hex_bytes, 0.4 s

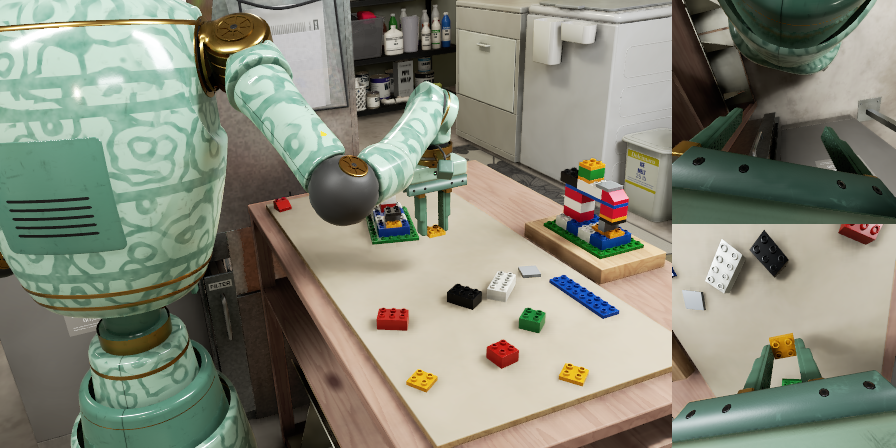R 136 469 1004, 0 100 -1, -94 0 -34, 31. L -420 659 1181, 0 100 0, -100 0 7, 110. Base. Camera 1321, -3 41 91, 100 8 0

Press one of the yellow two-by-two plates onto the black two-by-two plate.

35E7EA7B280D7FA9C1CFE800800800800800800000800800800
